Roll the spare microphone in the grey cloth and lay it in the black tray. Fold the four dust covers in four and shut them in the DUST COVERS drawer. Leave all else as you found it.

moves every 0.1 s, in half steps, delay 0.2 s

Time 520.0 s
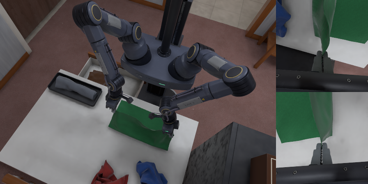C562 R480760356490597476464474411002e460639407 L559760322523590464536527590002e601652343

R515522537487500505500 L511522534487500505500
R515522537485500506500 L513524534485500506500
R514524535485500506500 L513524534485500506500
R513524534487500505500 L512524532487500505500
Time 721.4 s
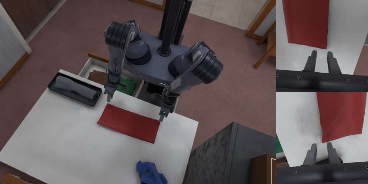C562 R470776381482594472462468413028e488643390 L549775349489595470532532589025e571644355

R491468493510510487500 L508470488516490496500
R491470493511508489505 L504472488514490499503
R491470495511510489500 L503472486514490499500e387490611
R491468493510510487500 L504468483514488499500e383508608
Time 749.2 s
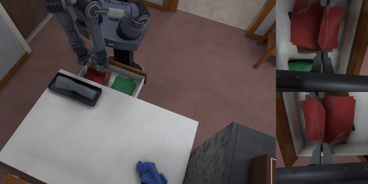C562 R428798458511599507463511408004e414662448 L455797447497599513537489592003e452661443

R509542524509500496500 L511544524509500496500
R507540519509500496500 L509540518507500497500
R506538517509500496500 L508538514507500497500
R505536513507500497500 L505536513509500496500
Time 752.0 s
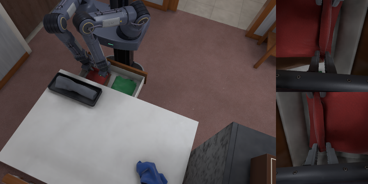C562 R431816465517595525464529411020e406684440 L458816455505595530536471589019e442683442

R503500507504500499504 L505500507506500498504
R503498507504500499500 L503498507
R504498505506500498500 L502498506504500499500
R505498507506500498500 L503498507506500498500
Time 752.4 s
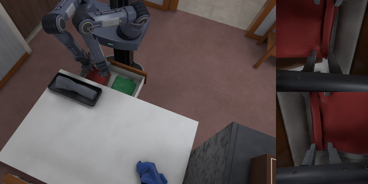C562 R431816467518594528465532412028e404685441 L458816456506594533535467588027e441684443

R504500509506500498500 L505500507506500498500
R504498509506500498500 L504500509506500498500
R504498509506500498500 L505498509506500498500
R503498507506500498500 L504498509506500498500
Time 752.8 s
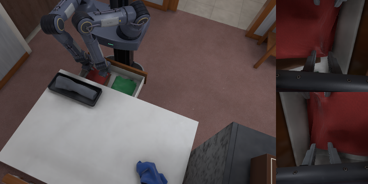C562 R432816468520593531465536414028e402686441 L459816457507593536535464587027e440685444

R504496509506500498500 L503496507506500498500
R504486505 L502486506
R500472500 L502472499
R497460493496500501500 L498462494496500501500
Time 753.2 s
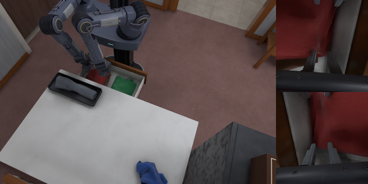C562 R432815469521591535466540415028e401686441 L459815458509591540534460585027e440685446

R496456489493500503500 L496458489493500503500
R496456484491500504500 L494454485491500504500
R494456485491500504500 L494454485491500504500
R494454485491500504500 L494454485491500504500
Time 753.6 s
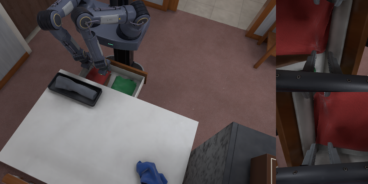C562 R432807468520593532465537414028e401676443 L459808457508593537535463586027e441676448

R494454485491500504503 L494456485491500504500
R491454482491500504500 L497454480491500504500
R486452482489500504500 L500452477489500504504
R485452482489500504500 L500450477489500504500
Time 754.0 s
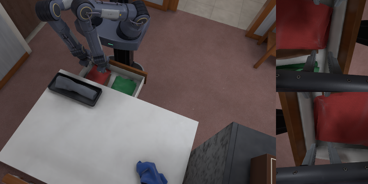C562 R430798464518595526465530412028e403665448 L457798453505595531536470588027e443665452

R485450482487500505500 L500450477487500505505
R485452482489500504500 L500452477489500504500
R485452482489500504500 L500454477489500504500
R492470490493500505500 L499470487493500503500
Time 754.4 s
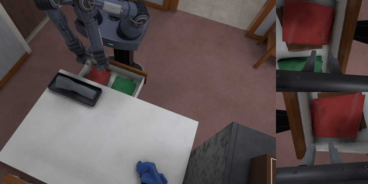C562 R427788460515597517464522409031e403653455 L457788448502597523536478591030e448655457

R497488497497500503503 L500488496
hold
hold
hold
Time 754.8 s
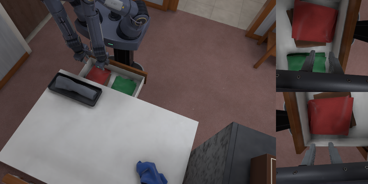C562 R425783458513598513463517409031e404649458 L457783445500598519537483591032e449652459

hold
R495472491493506498500 L506472489496486506500
R485444482488512496500 L510444475492472512500e557444491
R480430476484516498500 L511430468489466515500
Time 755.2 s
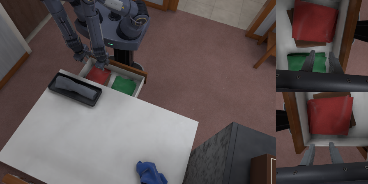C562 R424782457513598512462516409034e403647459 L457782445499598518534484593032e451650459

R480434476484516498500 L510434466489464515500
R482440475484514498500 L510440466490464513500
R481444473486516497500 L510444464490464513500
R484452470486516497500 L505454464491466514500
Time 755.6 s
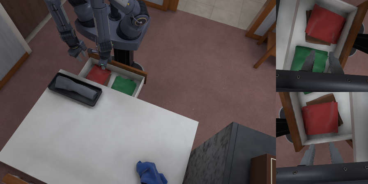C562 R420768452516599499453507412034e397636473 L459768437485599508511493599032e465637460

R485462467486516497500 L505464464489466515500
R487474466485516495500 L503472464490466513500
R489478466489516494500 L503476464491466510500
R489482466491516493500 L503480463492466507500
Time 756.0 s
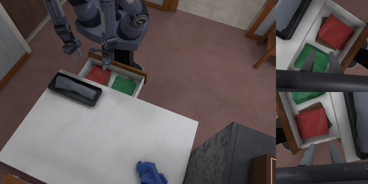C562 R417760446518598487443500418034e393632482 L460760430475597496487500599032e475630460

R489482466491514493500 L503484463492466507500
R489482466491516493500 L502484461493466509500
R490482463491516493500 L502484461493466509500
R490484463491516493500 L502482461493466509500
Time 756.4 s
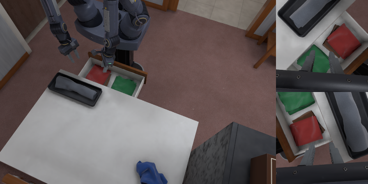C562 R414757438521596479434498425034e388632485 L460757422472595485463504593032e480628459

R490486463490516491500 L500484461490466508500
R487486462490516491500 L500486461490468508500
R487486460489516494500 L499486460493466509500
R489488459489516494500 L499486458493466509500
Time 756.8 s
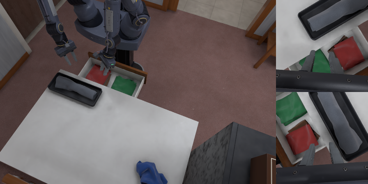C562 R412754430524593471426498433034e384633487 L460754414471592473442506581032e481628459

R490488459491516493500 L499488458493466509500
R488490458491516493500 L499490458490466508500
R487490456491516493500 L496488456490466508500
R490492457491516493500 L497490458492466507500e459518516
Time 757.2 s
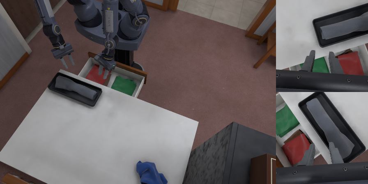C562 R409752421524589462419497442034e381635486 L460752404473588461424505564032e476629461

R491490454490516491500 L496492457493466509500e459520511
R491492454490516491500 L496494457491468510500
R490492452491516493500 L494492457491466510500
R490494452489516494500 L494494457492466507500
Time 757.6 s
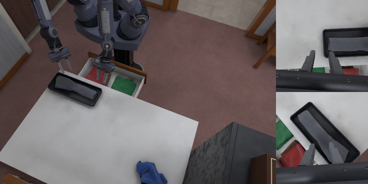C562 R407750412525585453412499452034e378638484 L458750395479584451410503544032e468633464

R493496455491514493500 L493496460492468507500
R495498472494510496500 L495498476496480506500
hold
hold
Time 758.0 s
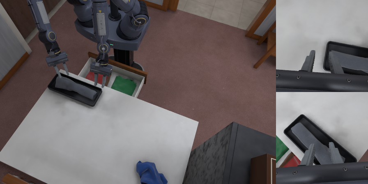C562 R405750403523581446408500461034e376641481 L457750388486581443403500524032e462637465

hold
R501498502
hold
B501502500
B503508500
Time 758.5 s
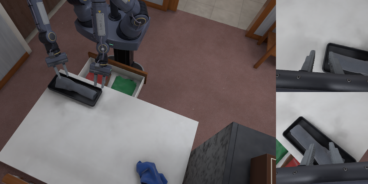C562 R405750403523581446408500461034e376641481 L457749388486581443403500524032e462637465

B506516500
L506500498 B509525500
B512534500
B515543500
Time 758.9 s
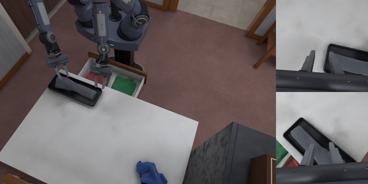C562 R408750400523581446408500461034e381641477 L460749385486581443403500524032e467637460

B517549500
B519554500
B521560500
B523564500
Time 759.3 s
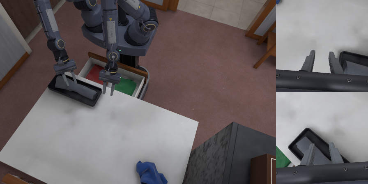C562 R423750387523581446408500461034e397641464 L475750372486581443403500524032e483637447

B524567500
B524569500
B525571500
B524569500
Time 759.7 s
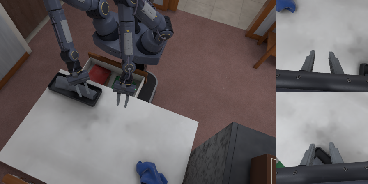C562 R444750369523581446408500461034e419641445 L496749354486581443403500524032e505637428

B524568500
B522565500
L501498502 B521560501
B519554501
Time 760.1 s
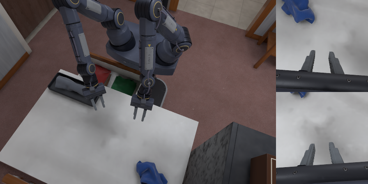C562 R467750350523581446408500461034e441641426 L519750334485581443403499524032e527637409

B517547500
B515542500
B512534500
B509526500
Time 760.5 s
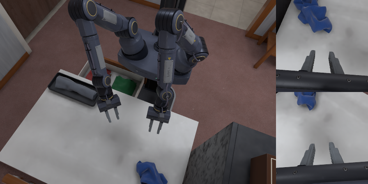C562 R485750335523581446408500461034e457641412 L536750319485581443403499524032e543637395

B506516500
B503508500
hold
hold
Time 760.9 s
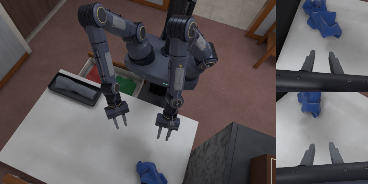C562 R493750328523581446408500461034e464641406 L544750313485581443403499524032e550637390

hold
hold
hold
hold
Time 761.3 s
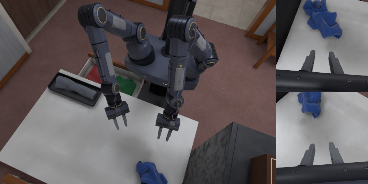C562 R492750328523581446408500461034e464641406 L544749313486581443403500524032e550637390

hold
L501500502
L498506501502504499500
L494516500504508499500e507504474
L490524502504514499500e513504461
L485530501504518499500e518508452
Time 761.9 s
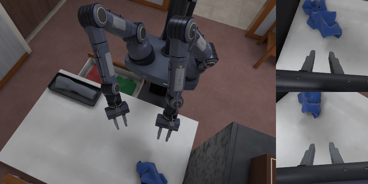C562 R492750328523581446408500461034e464641407 L543751313485582445404500527032e550637388

L481534501506520498500e524510441
L476538499506524500500e531512435
L473536497505526502500e537514430
L472532494501526504500e545516427
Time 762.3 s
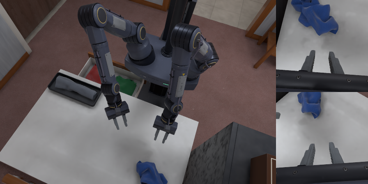C562 R492750328523581446408500461034e464641407 L539758313478584450408500540032e554639377

L470524490498524505500e550516429
L471518486496524506500e554518430
L476512482495522504500e556518435
L478504476493520505500e559518441
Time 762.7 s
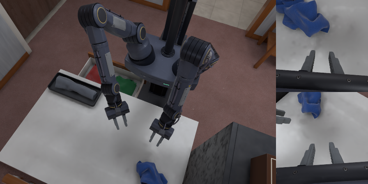C562 R492750328523581446408500461034e464641407 L533764310468583455417498555032e563642363

L482500475491516505500e556518451
L486494475491514505500e553518458
L491492478491512504500e545516467
L495492481493508503500e537512475
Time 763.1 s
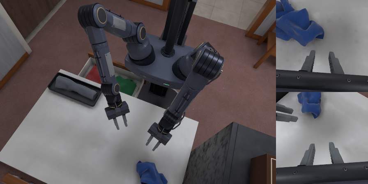C562 R492750328523581446408500461034e464641407 L529765305460579455424498565032e574646353

L496494484494504502500e527510481
L498494490496502501500
L499496498
hold
